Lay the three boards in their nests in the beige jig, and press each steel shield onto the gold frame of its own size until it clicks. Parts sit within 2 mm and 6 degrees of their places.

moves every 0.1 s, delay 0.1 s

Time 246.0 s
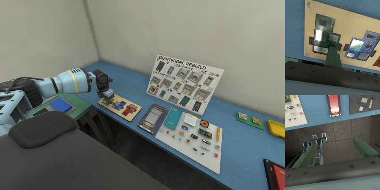C543 R614565241500600500589500453110e620508164 L439639376499600500586500448000e392565318 E529543

L502475503
L503464505
L503475503
hold
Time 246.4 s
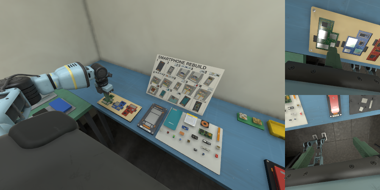C543 R614565241500600501589500453110e620508164 L440629377499600500585500448000e392562318 E529543

hold
hold
L500500500
B500498497
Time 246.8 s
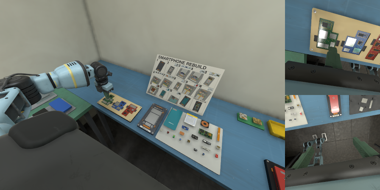C543 R614565241500600500589500453110e620508163 L440628376499600499585500448000e392562318 E529543

B499495492
B498491486
B498487481
B497484476
